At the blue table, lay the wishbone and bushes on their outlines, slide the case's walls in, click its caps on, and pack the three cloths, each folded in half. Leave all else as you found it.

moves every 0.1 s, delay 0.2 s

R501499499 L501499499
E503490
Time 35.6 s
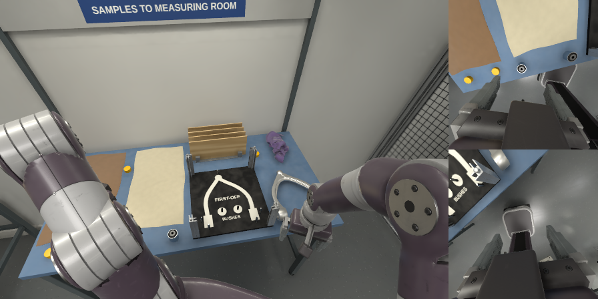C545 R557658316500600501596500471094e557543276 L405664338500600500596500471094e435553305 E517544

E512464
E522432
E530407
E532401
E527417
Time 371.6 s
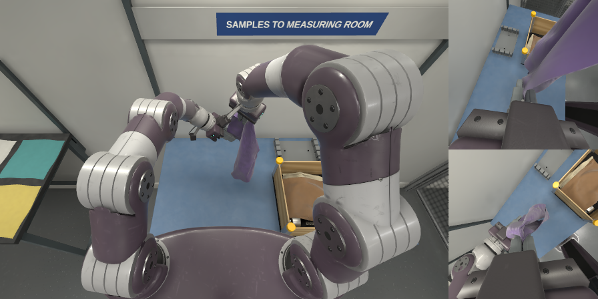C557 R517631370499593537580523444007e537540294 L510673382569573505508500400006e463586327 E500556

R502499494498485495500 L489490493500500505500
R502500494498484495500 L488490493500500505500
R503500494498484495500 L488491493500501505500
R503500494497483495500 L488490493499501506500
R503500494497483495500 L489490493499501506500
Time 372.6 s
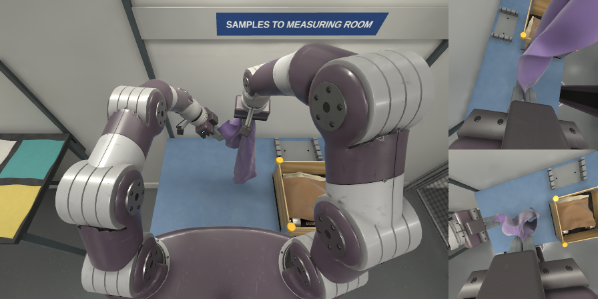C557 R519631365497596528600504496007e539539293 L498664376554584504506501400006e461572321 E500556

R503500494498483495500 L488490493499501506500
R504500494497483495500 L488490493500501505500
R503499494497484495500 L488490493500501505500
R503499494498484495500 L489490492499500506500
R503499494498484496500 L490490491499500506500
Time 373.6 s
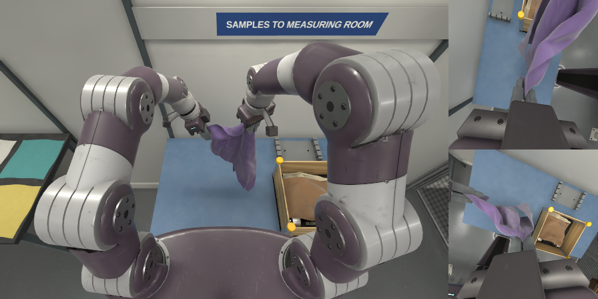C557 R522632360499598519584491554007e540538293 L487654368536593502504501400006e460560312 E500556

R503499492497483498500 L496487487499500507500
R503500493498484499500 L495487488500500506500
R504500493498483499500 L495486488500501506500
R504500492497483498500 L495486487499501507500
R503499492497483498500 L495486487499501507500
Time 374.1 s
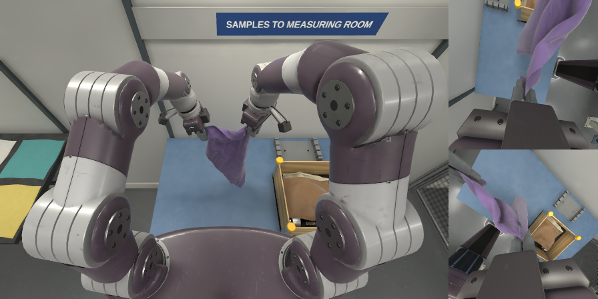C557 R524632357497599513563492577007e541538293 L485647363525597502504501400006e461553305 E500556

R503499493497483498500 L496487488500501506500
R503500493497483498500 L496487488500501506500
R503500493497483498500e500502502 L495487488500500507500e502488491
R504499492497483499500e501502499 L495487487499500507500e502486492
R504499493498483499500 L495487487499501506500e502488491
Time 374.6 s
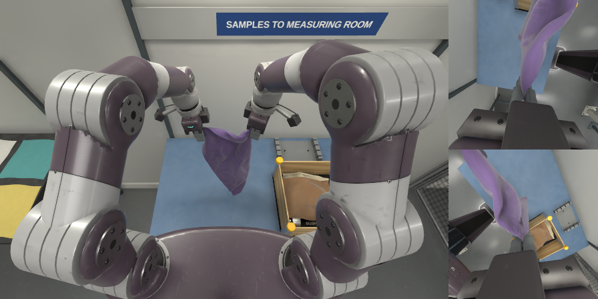C557 R526632354498600506535495594006e541538293 L482640357514599501502501400006e462548298 E500556

R504499493498484498500e500500500 L495487488500501506500e501489491
R503500493498485498500 L496488489500500506500
R502500494498487499500 L496489490500500505500
R502499495498491499500 L497492493499500503500
R501499497499495499500 L499495495499501502500
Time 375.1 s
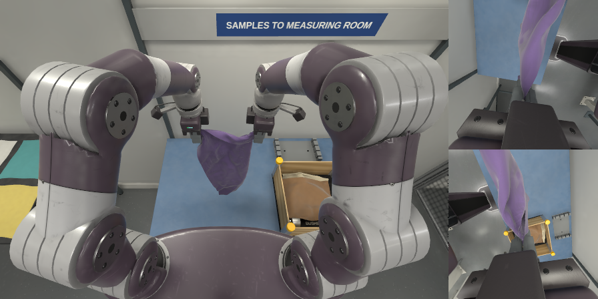C557 R528633351499600502506499600006e542539293 L480635351503600501502501400006e463542293 E500556

hold
R500499498500499500500
R500499498
hold
hold
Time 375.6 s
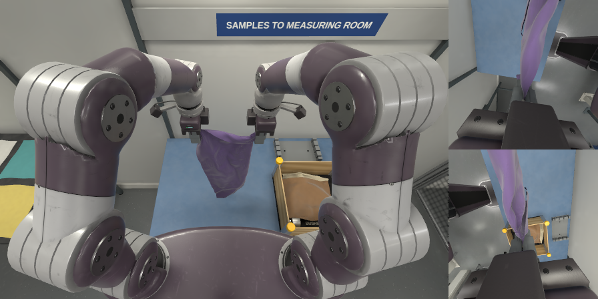C557 R528633350500600500499500600006e542539293 L480633350500600500501500400006e463541291 E500556

hold
hold
R499499499 L499499498
hold
hold
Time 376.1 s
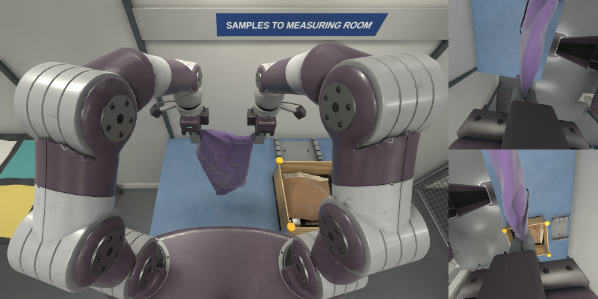C557 R528633350500600500499500600006e542539293 L480633350500600500501500400006e463542291 E500556

hold
hold
hold
hold
hold
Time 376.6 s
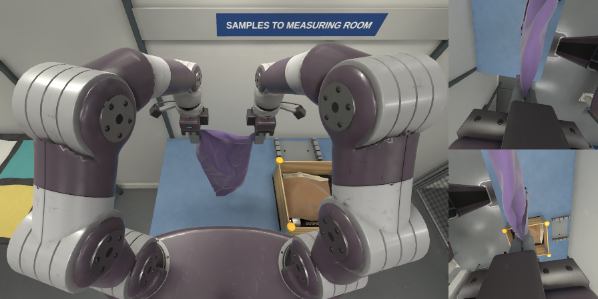C557 R528633350500600500499500600006e542539293 L479633350500600500501500400006e463541291 E500556

hold
hold
hold
hold
hold
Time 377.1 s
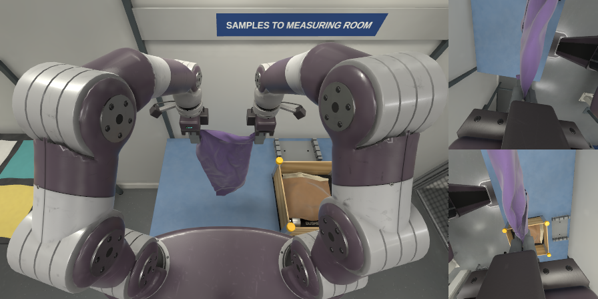C557 R528633350500600500499500600006e542539293 L479633350500600500501500400006e463541291 E500556

hold
hold
hold
hold
hold
hold
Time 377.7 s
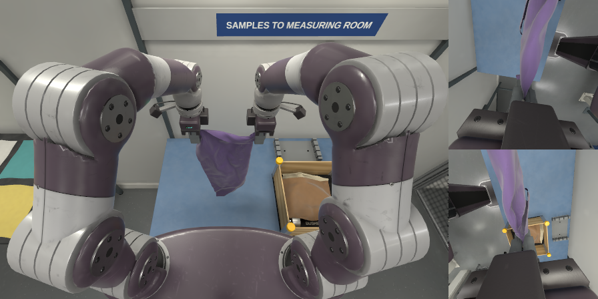C557 R528633350500600500499500600006e542539293 L479633350500600500501500400006e463541291 E500556

hold
hold
hold
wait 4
R500499499500500500540
R500499499500500500540
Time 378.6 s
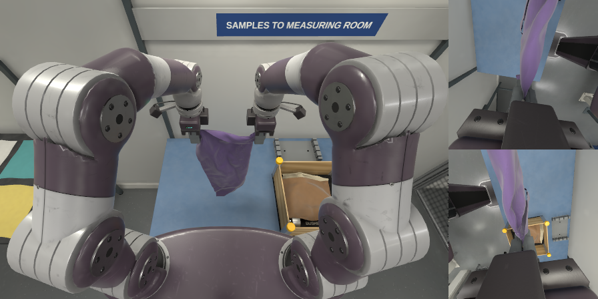C557 R528633350500600500499500600006e542539293 L479633350500600500501500400006e463541291 E500556

R500500498500500500526
hold
hold
hold
R500501499500500502500
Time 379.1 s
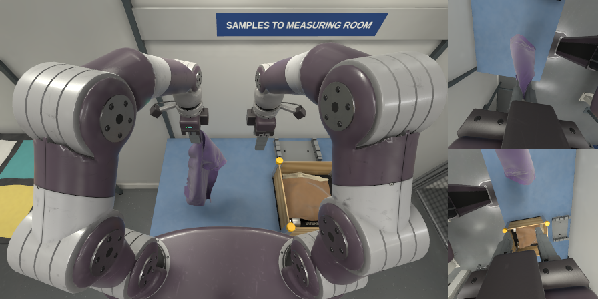C557 R528633350500600500499500600050e542539293 L479633350500600500501500400006e463541291 E500556

R501505499500501504503
R503510499501502506500
R503515498501502509503
R504520498501503512500
R505524498501504514504
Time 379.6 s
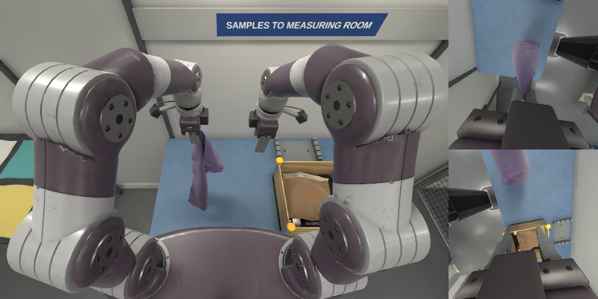C557 R529636350493600500501500600056e543540294 L479633350500600500501500400006e463541291 E500556

R506525499502504515500
R506525498502504516503
R506525498502504516500
R505525498502504515504
R505524499502504515500
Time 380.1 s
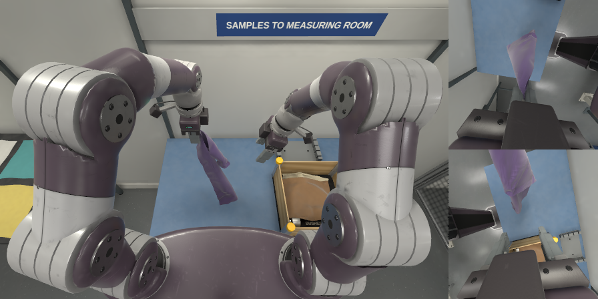C557 R531650350467594503508499600063e549544300 L479633350500600500501500400006e463541291 E500556

R505523499502504515500
R505520499502504513500
R504516499502503511503
R503511498501502507500
R501507498501501504500
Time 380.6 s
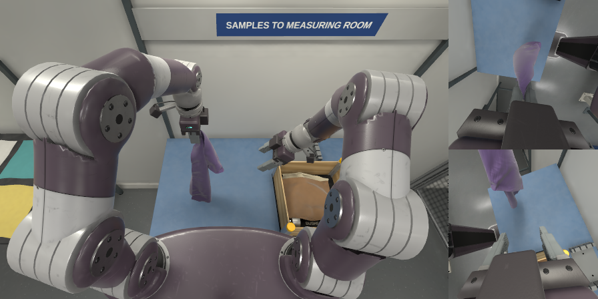C557 R534662350444582508515500599070e558555309 L479633349500600500501500400006e463541291 E500556

R500502499501501502500
hold
R499499498
hold
hold
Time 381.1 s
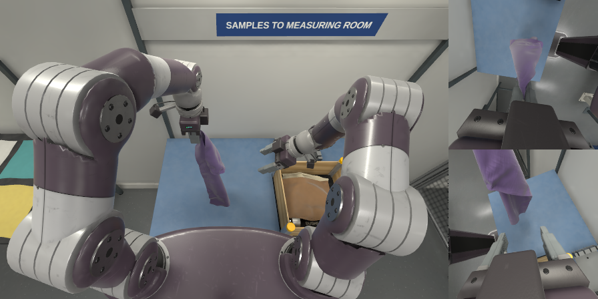C557 R535665350439579510516500599070e562560311 L479633349500600500501500400006e463541291 E500556

hold
hold
hold
hold
hold
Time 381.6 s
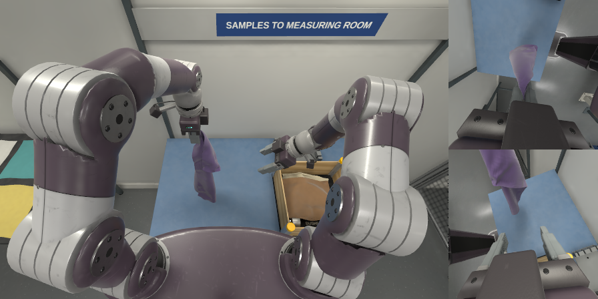C557 R535665350439579510516500599070e562560311 L479633349500600500501500400006e463541291 E500556

hold
hold
hold
hold
hold
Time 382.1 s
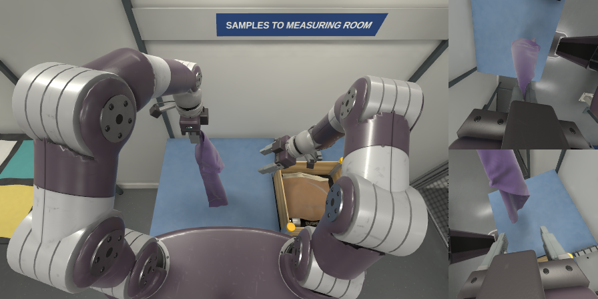C557 R535665350439579510516500599070e562560311 L479633349500600500501500400006e463541291 E500556

hold
hold
hold
hold
hold
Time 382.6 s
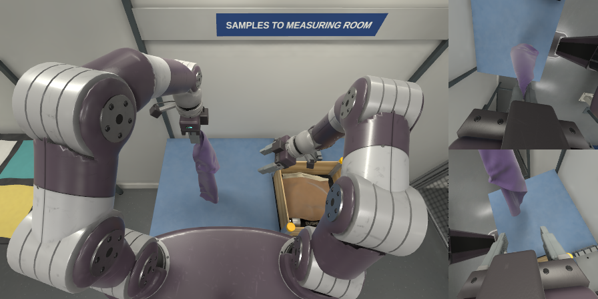C557 R535665350439579510516500599070e562560311 L479633349500600500501500400006e463541291 E500556

hold
hold
hold
hold
hold
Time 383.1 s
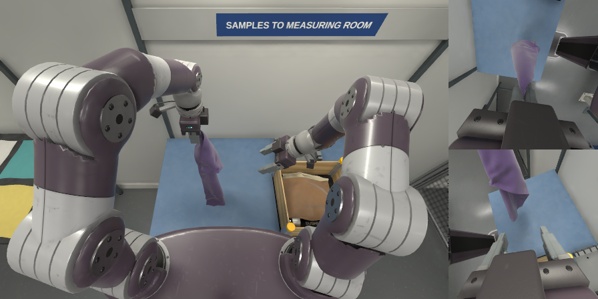C557 R535665350439579510516500599070e562560311 L479633349500600500501500400006e463541291 E500556

hold
hold
hold
hold
hold
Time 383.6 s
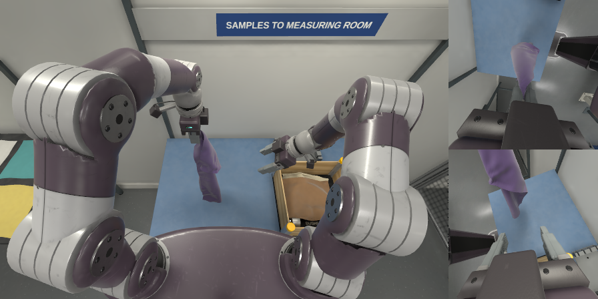C557 R535665350439579510516500599070e562560311 L479633349500600500501500400006e463541291 E500556

hold
hold
hold
hold
hold
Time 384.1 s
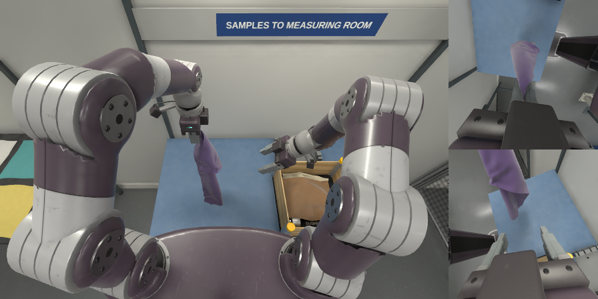C557 R535665350439579510516500599070e562560311 L479633349500600500501500400006e463541291 E500556

hold
hold
hold
hold
hold
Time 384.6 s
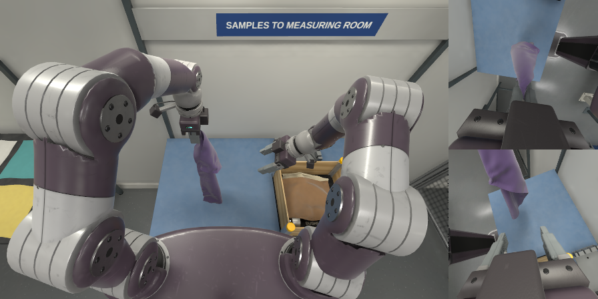C557 R535665350439579510516500599070e562560311 L479633349500600500501500400006e463541291 E500556

hold
hold
hold
hold
hold
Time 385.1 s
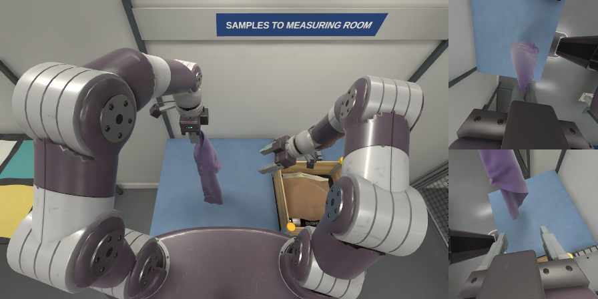C557 R535665350439579510516500599070e562560311 L479633349500600500501500400006e463541291 E500556

L500499499500498500500
L500499499500497500500
L499499498501494500500
L499500498501491500500
L499499498500488500500
